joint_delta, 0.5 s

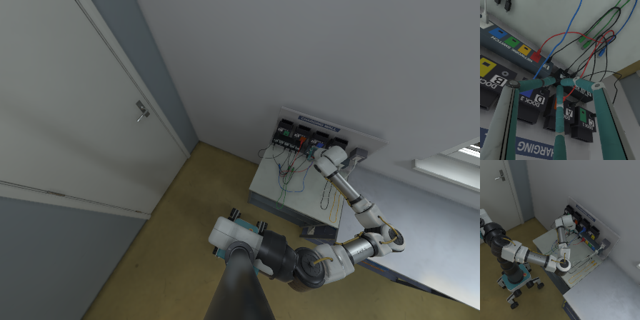R joints 67 54 -74 115 58 -72 -37, 651 -206 1009, 44 15 -89, -16 98 9, 10, tips 0 -18 199, 7 4 199, -7 4 200. Torso joints 439. Base. Camera 36 15 1942, 38 18 -91, 41 -91 -1

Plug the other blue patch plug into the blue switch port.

R490427440534527402561495t500508500i499500500m500500500 B500500500
